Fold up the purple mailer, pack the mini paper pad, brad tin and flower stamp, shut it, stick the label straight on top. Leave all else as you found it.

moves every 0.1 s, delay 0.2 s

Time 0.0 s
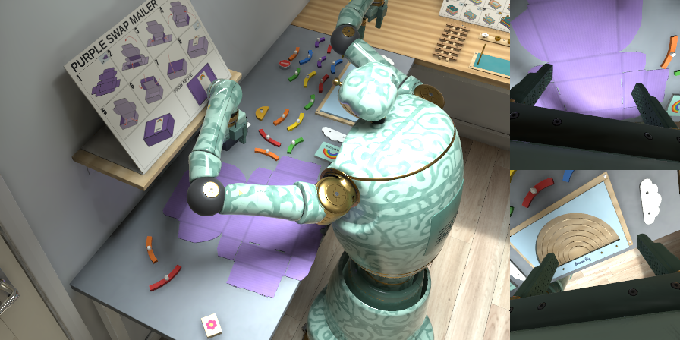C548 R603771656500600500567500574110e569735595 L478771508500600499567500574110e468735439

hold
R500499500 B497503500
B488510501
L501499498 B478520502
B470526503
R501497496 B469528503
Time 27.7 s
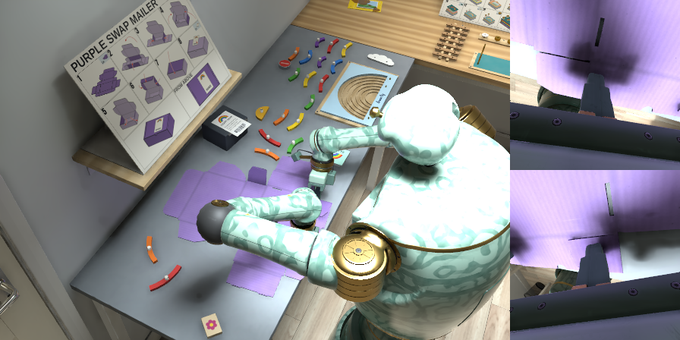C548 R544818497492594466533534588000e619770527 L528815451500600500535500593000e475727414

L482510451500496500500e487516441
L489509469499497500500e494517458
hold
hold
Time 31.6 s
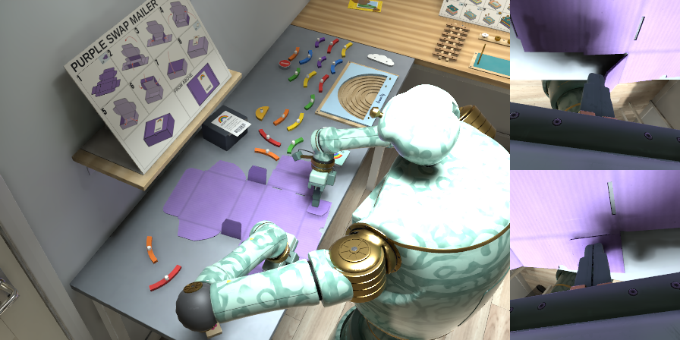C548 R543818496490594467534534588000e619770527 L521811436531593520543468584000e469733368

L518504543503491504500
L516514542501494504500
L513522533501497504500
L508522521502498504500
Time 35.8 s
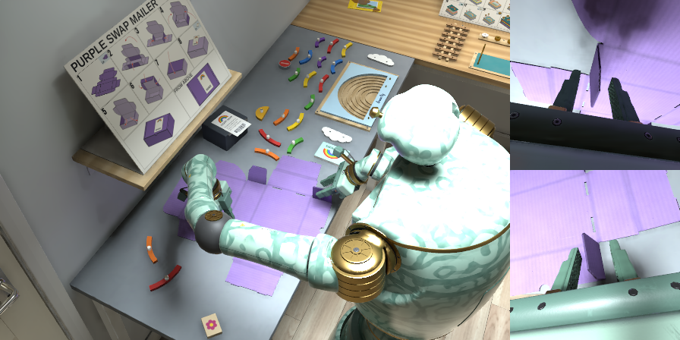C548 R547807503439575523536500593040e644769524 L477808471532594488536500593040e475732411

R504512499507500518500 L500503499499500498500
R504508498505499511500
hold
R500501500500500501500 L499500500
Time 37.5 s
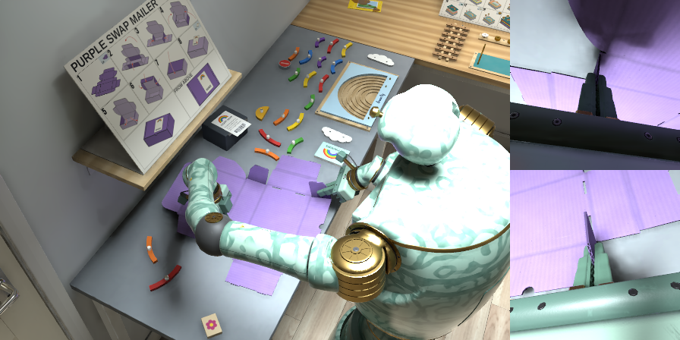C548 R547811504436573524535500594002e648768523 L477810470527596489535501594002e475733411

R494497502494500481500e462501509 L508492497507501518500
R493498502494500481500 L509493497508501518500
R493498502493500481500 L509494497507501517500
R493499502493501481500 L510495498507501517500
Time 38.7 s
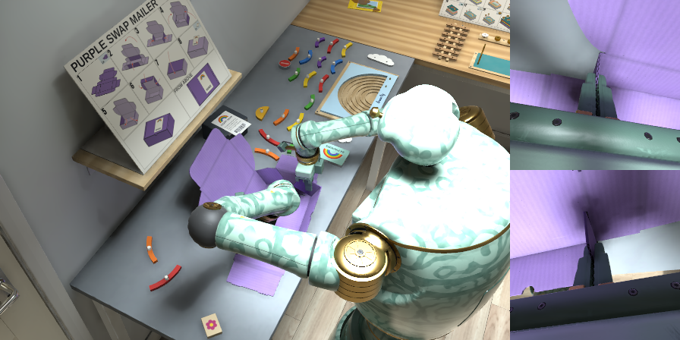C548 R539810507514599495534500594002e602761531 L487805465448583519534500594002e472722409

R492509502495501484500 L512503499507502517500e515575478
R493508502496500488500 L511504498507502518500e524585468
R495507501498500493500 L511504497507502518500e530573470
R497506500499501498500 L510503497506502518500e529552479
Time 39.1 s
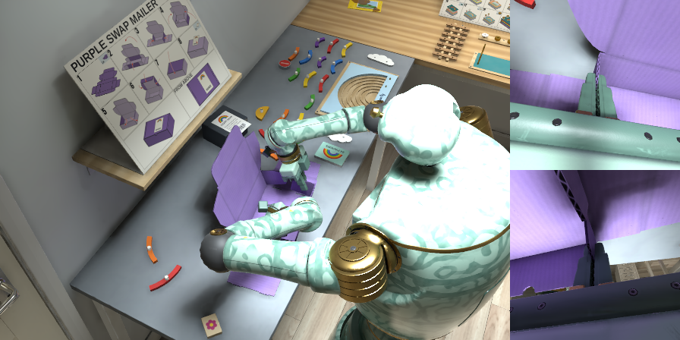C548 R536811508538592486535500594002e586755528 L491806464430567525534500594002e477743407

L509504498505501516500e525535488
R499505500501500502500 L507503499503501510500e515519494
R499505500501500502522 Le505506499
hold
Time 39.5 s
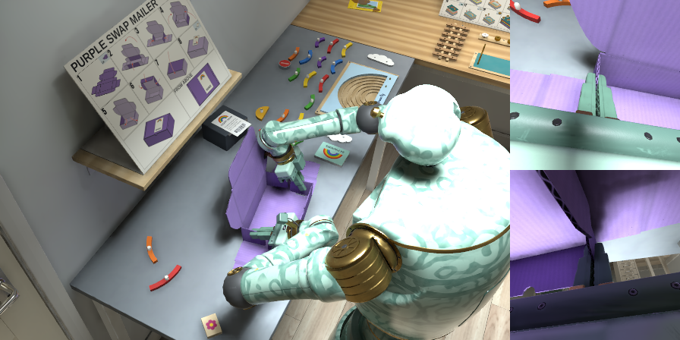C548 R535812509546587483535500594002e581753525 L494807463416544531534499594002e488767398

hold
hold
hold
hold
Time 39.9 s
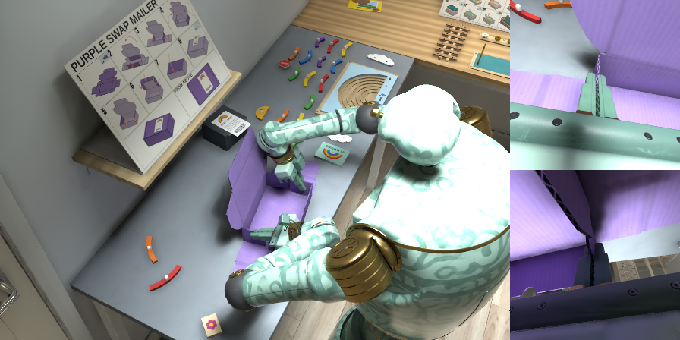C548 R535812509546587483535500594002e581753525 L495807462415543531534499594002e490769397

R500496499501500502500
R502484499503500508500
R503472500505500515500
R502465502506501518500
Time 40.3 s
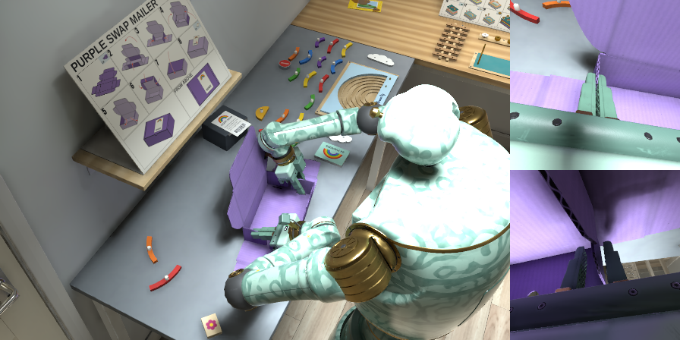C548 R535812508543589484535500594024e582754525 L495807463416543532535498594002e489769397

R500466506506501517500e524493517
R500479521504500512500
R503494538503500508476
R504503546502500506500
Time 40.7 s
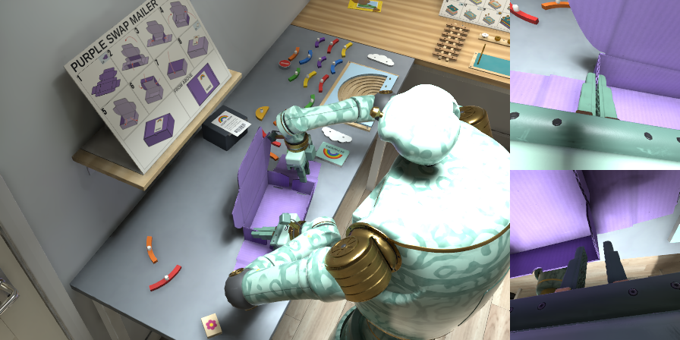C548 R535800510522597492536500593024e592751534 L495807463416543533536499593002e489768397

R504506547502500506500
R503511545502500505500
R503516543502500505500e515515496
R503521542503500506500
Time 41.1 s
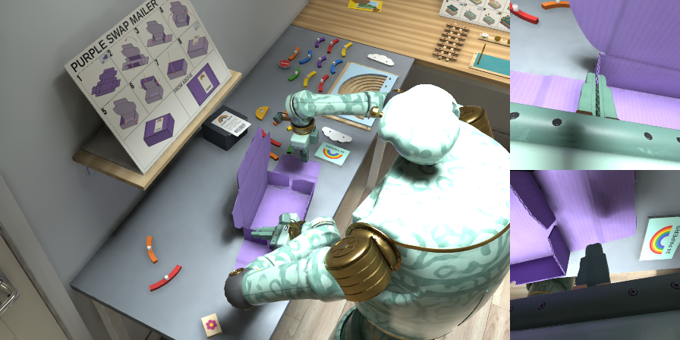C548 R537800529511599495535500594000e602752537 L495807463416543533536499593002e489768397

R502524539503500506500
R501521532502500505500
R501516523502500504500
R501508512
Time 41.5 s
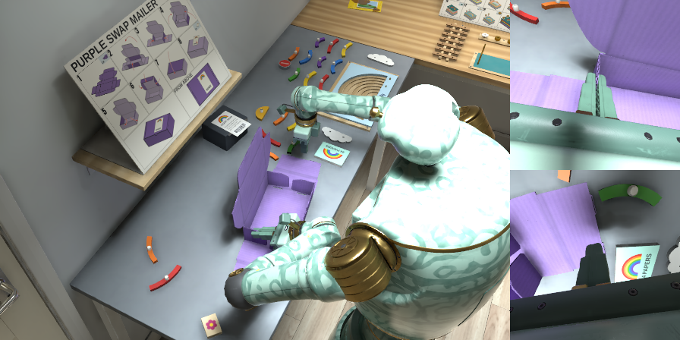C548 R538809547503600498535500594000e607758535 L495807463416543533536499593002e489769397

hold
hold
hold
hold
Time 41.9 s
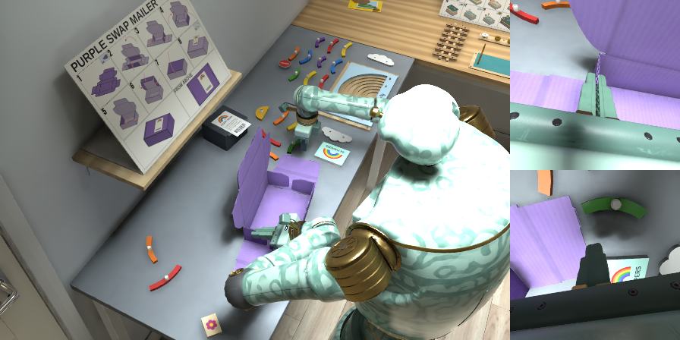C548 R539811551500600500535500594000e608760534 L495807463416543532536499593002e489769397

R498513501500495500500
R497525501500492500500
R498525500500494500500
R499516498
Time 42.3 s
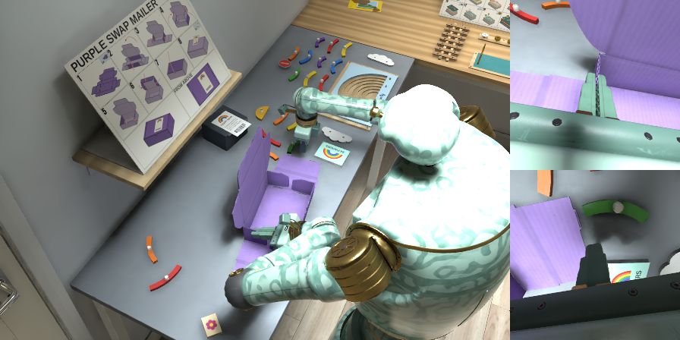C548 R538815552500600500531500595000e608760533 L495807463416543532536499593002e489768397

R499508495
R499504493500500501500
R498503492501500507500
R499501493503500514500
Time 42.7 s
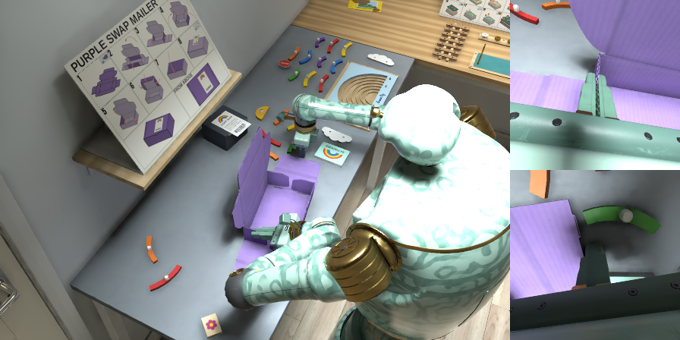C548 R538820552500600501528499596000e606763531 L495807463416543532536499593002e489769397

R499498493503501519500 L499502499
R500496495502503519500
R500492496498509513500
R500489495493513508500
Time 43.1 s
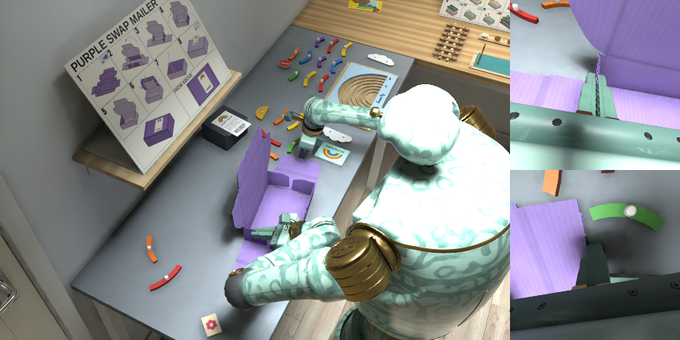C548 R537820550483598505528500596000e616766531 L495807463416543532536499593002e489768397

R499488494487511505500
R498488493483507503500
R497487490480502501500
R495487486481498499500
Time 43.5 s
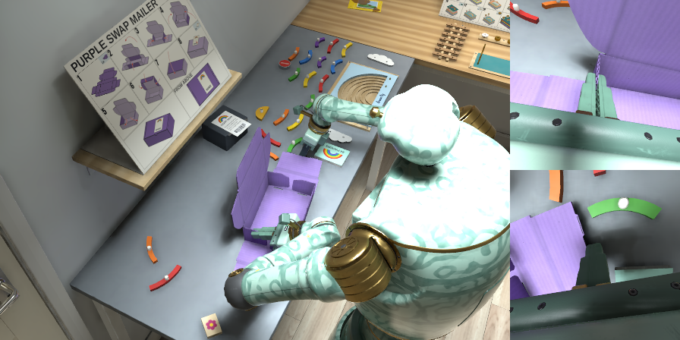C548 R537815549470595499542514590000e623766531 L495807463416544532536499593002e489768397

R492489479488493495500
R490490473496489491500
R487487465502488488500
R487480464507491487526
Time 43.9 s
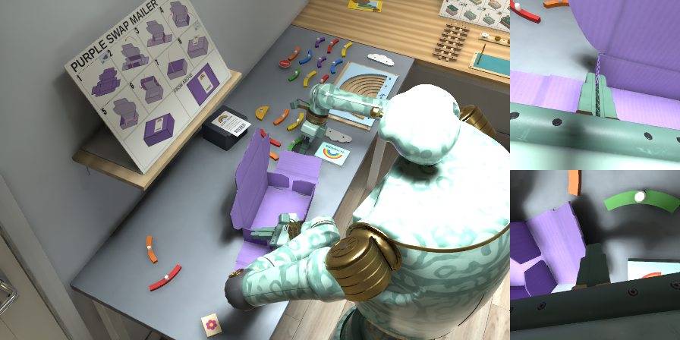C548 R535810543475594479539530587000e619763533 L495807463416544531535500594002e489769397

R488476468511495490500
R490476474513498494540
R489478478514499501536e486495499
R488484480515500507528
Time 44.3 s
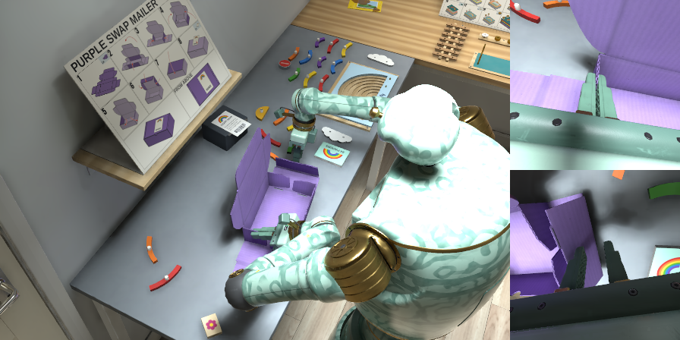C548 R530802530492599488533514593040e607758535 L495807463416544531535499594002e490769397

R488492479512501511500
R488500478507501513500
R487508478504500514500
R487515479504500514500
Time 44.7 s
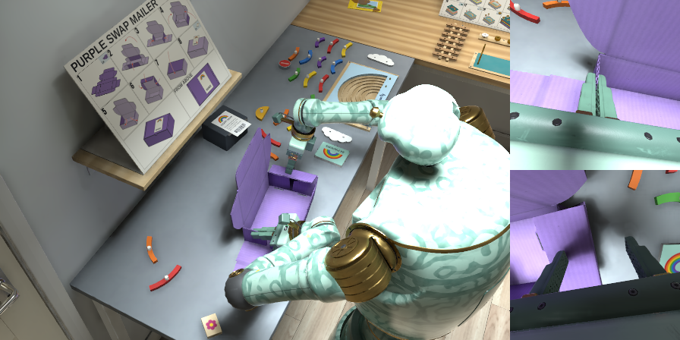C548 R525797522482598507532500595079e604758534 L495807463416544532535499594002e490769397

R489522485504500514500
R492527492504500513486
R495528499505501513500
R496525504505501514467
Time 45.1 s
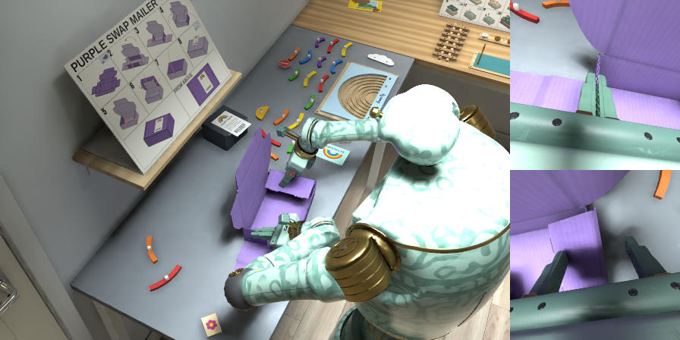C548 R520804514463592512532500595080e607767528 L495807463416544532535499594002e489768397

R497521505505500514500
R497514506505500513500
R499507504503500508500
hold
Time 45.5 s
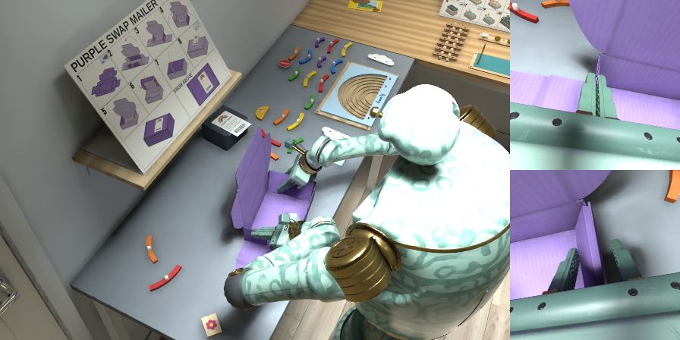C548 R518814515446582518533500594045e616773523 L495807463416544532536499593002e489768397

hold
R500501501501500500460
R500501501501500500460
R500500501500500500460
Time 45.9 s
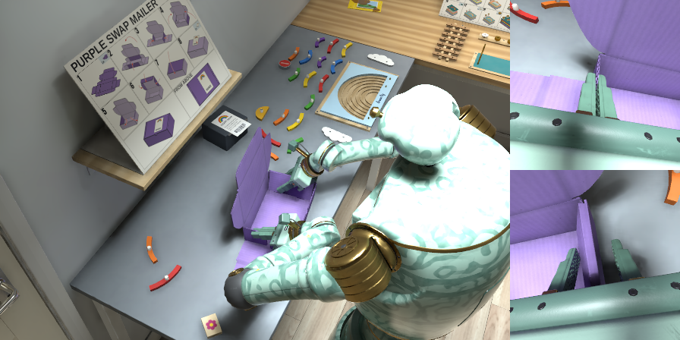C548 R518815516442579520533501595045e620774523 L495807463416544532536499593002e489768397

hold
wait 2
R500505500499499500497
R500510500500499500500
R500512500502499499500
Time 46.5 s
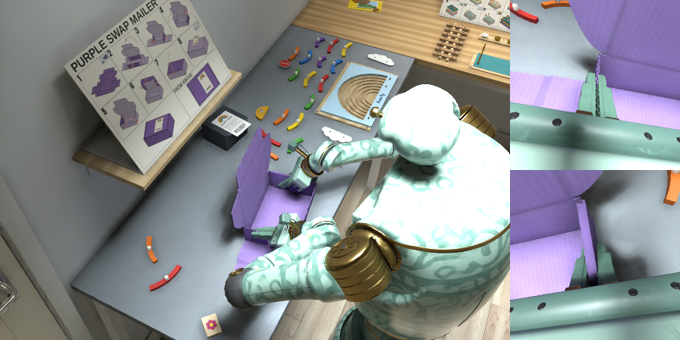C548 R518815516442579521533500594008e619775522 L495807463416544532536499593002e489768397

R501513500504499499510
R501513500504500498505
R500510500
hold
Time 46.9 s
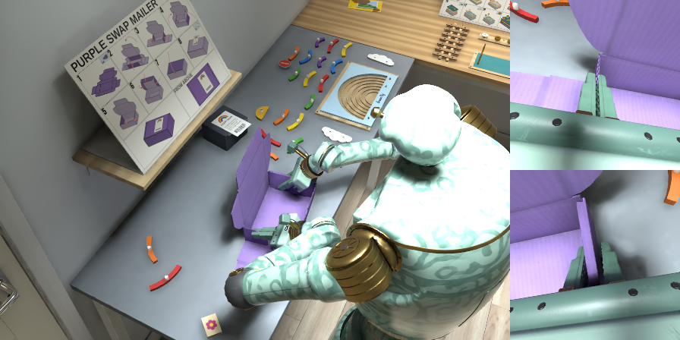C548 R518815516443579521533498594019e619775522 L495807463416544532536499593002e489768397

R500510502503501501500
R500510502504501501500
hold
R501511504500502502500
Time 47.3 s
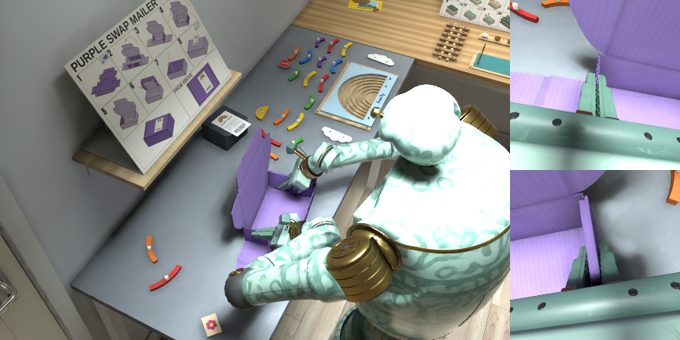C548 R518816515444580522531496595014e618775522 L495807463416544532536499593002e489768397

R502511506496502503500
hold
R502510507501501502506
R501510506507500500500
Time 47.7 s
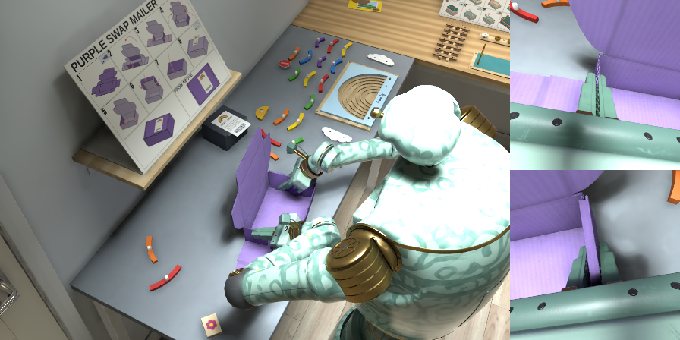C548 R518816515443580519532499595014e619775522 L495807463416544533536499593002e489768398

R501509506511500499510
R500509504511499499500
R500508503508500500500 L498501500500499502528
R499503499498500504500
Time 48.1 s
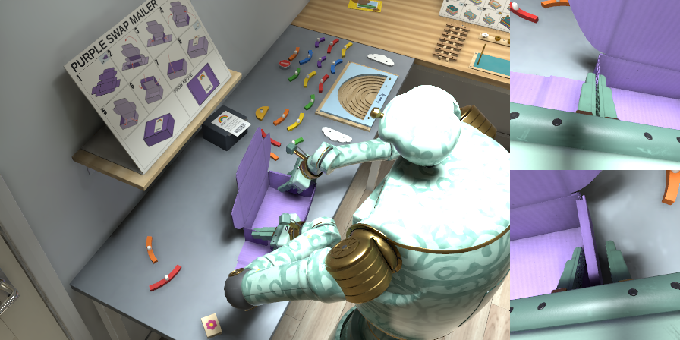C548 R519816516446580525533492594030e618775521 L496807463416544533536499593002e489768397

R498497497490500507500 L498499500499499501500
R498496497490500506500 L501486499497498495500e506510488
R499497499495500504476 L503472497495497488500e514519479
L502474493494498484500e515519479
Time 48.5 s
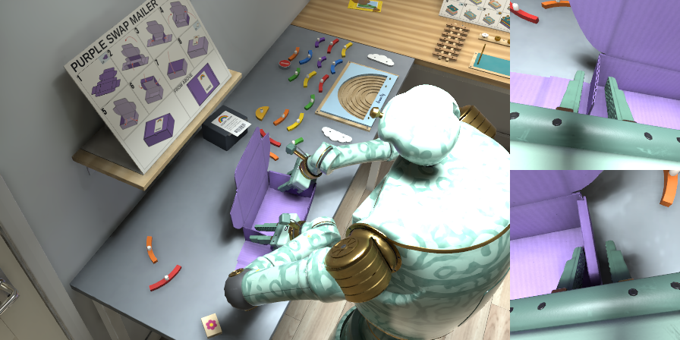C548 R518816516445580524532494594030e618775521 L495807463416544532536499593030e489768397

L500485490494499485500e512514483
R500499500500500501500 L500494488494500485500e512512484
L501497488494500485500e515513485
L502499487495500485500e519515487
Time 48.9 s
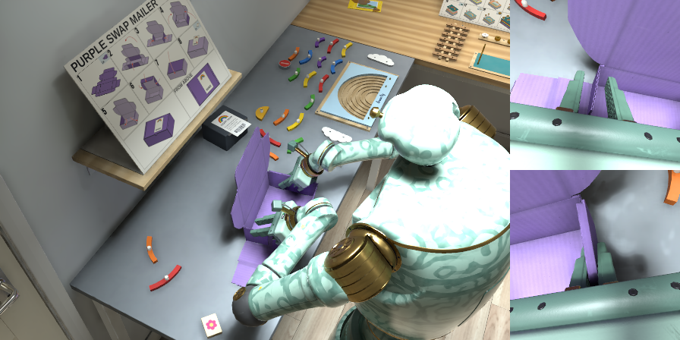C548 R518815516443579520533500595008e619775522 L496797461426562526533500594030e494775389

L501501488495499486500e519514490
R500500499 L501501492497499491500e505503496
Le485489501
Le474481504
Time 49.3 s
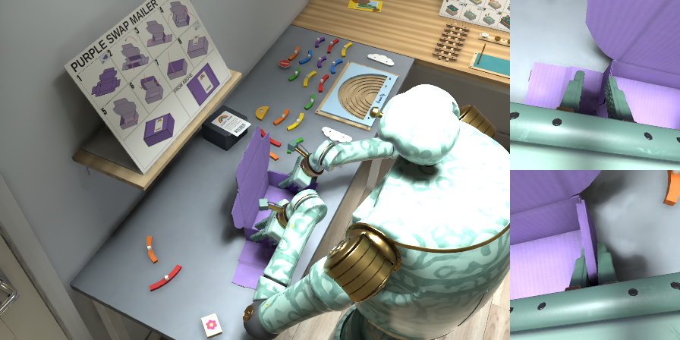C548 R518815516442579520532500595008e620775522 L496797456442579521533500594030e501781383

Le472477506
Le472474507
L500500500e473471509
L500500499499500498470e474471508
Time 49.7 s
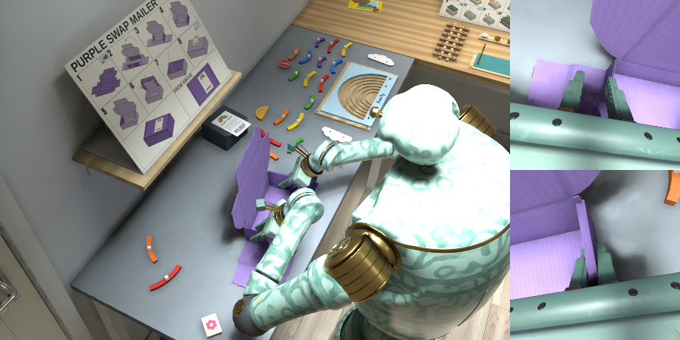C548 R518815516442579520532500595008e619775522 L497797455444580520533500594030e493774385

L500500494497500492500e479474500
L501501489496500487500e485482491
L501500487495500485500
L501502484495500484500
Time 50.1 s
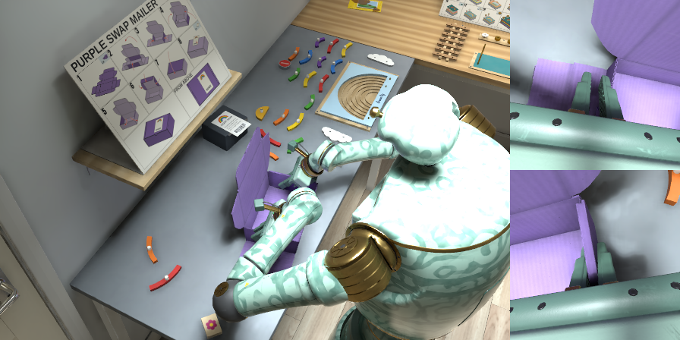C548 R518815516442579520532500595008e619775522 L496797454447583518533500595000e482763387

L499505474495500484500
L497510464495500485500
L495512460495500486500
L496514460495500486500
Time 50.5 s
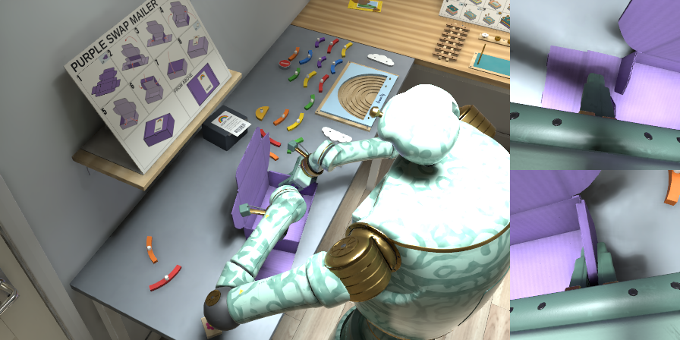C548 R518815516442579520533500595008e619775522 L497798446467594511533500595000e479759378

L496518461495500486500
L496520465495500486500
L497520472496500488500
L498516481497500492500
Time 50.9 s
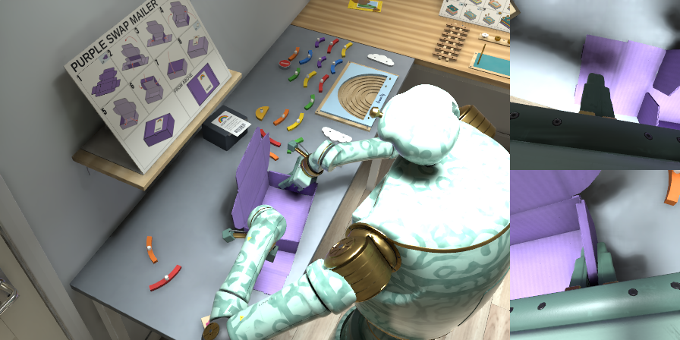C548 R518815516442579520532500595008e619775522 L495804430487599504533500594000e480756359

L499509490498500496500
hold
hold
L504512499500497500500e507509499
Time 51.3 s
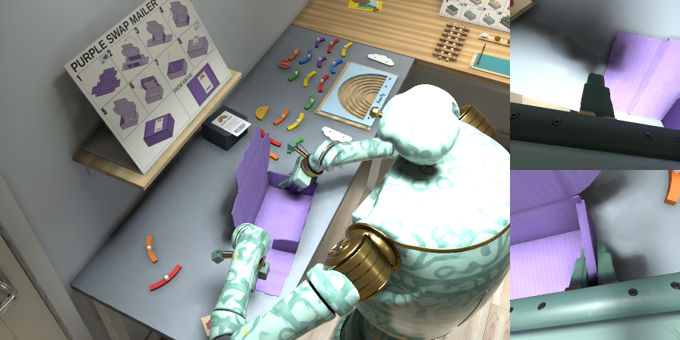C548 R518815516442579520533500595008e619775522 L494811421500600500533500594000e482753350

L507525498500494500500
L506525499
L503517501
L502508504
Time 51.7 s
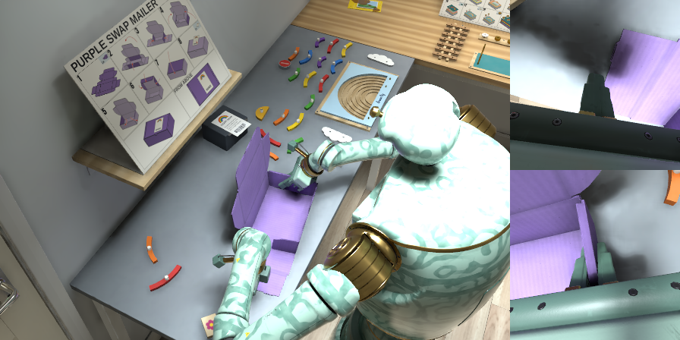C548 R518815516442579520533500595008e619775522 L495816421500600500529500596000e484757350

L503504506500499499500
L503502507498499492500
L503500507497500485500
L502497506497501482500
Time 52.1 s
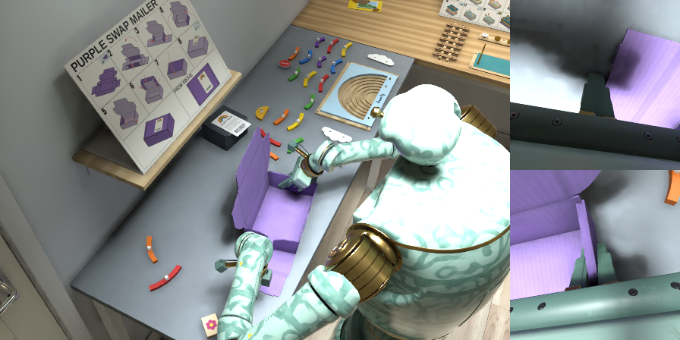C548 R518815515442579520532500595008e619775522 L495819421500600499528501596000e485759351

L501495504498503482500
L501492503502509486500
L500488503507513492500
L501487505513511496500
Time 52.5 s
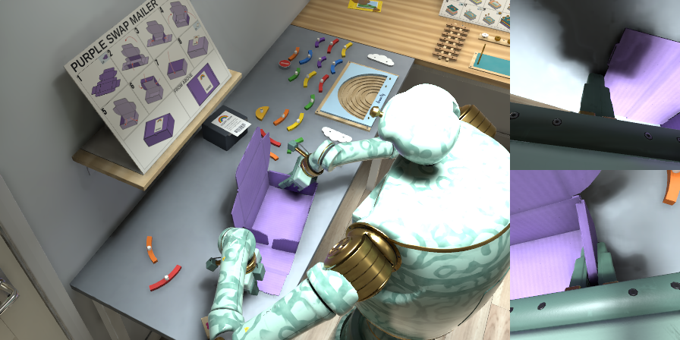C548 R518815516443579520533500594008e620775522 L496818423523597493529500596000e483758355

L502487506517507497500
L503488508519502499500
L504487512518498501500
L507488519512494505500
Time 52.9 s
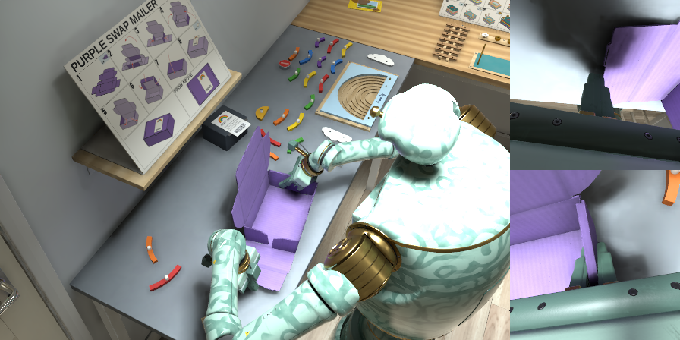C548 R518815516442579520533500594008e620775522 L496815424530595501542486590000e483756350

L510489526504490509500e501512511
L514486535498489512500e495519534
L513480537494491514526
L511476532491494514500
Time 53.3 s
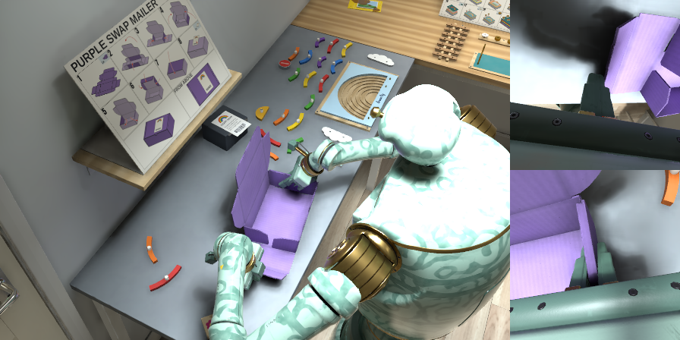C548 R518815516443579520533499594008e620775522 L498809429526594521538470587000e485756347

L508475527490496514540
L505478524491498515536
L502483523493499517540
L502491524498499517500
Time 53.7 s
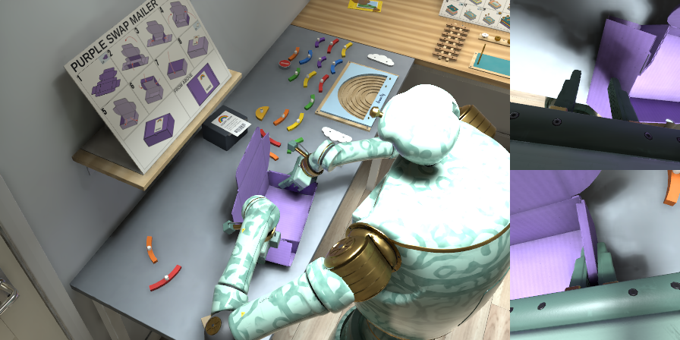C548 R518815516442579520532500595008e620775522 L503801444502599511532489594040e479759370

L502499525502499515500
L503508524504500514500
L502515524505500514500e515517523
L501522517505500514500e518523512
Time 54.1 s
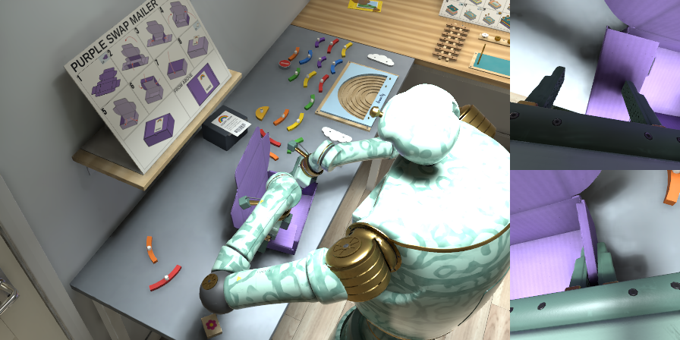C548 R518815516443579520533500594008e619775522 L504797453480598507532500595080e477755389

L498527510505500514486
L496527503504500514500
L495525500504500514470
L495519498504501514500
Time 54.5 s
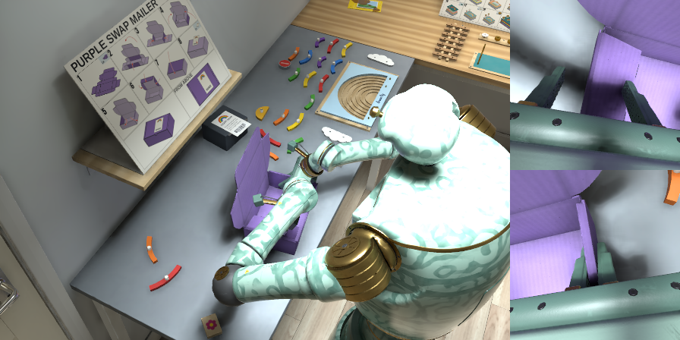C548 R518815516443579520533500594008e619775522 L504805461460591513532500595075e484762396

L495513498504501512500
L497506499503500508500
hold
hold
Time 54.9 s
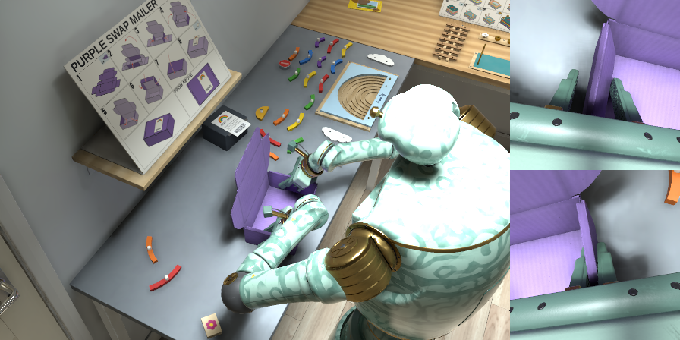C548 R518815516443579520533500594008e619775522 L502813461444581519532500595045e488768394

L500501499500500500460
L500501499500500500460
L500501499499500500462
L499500499
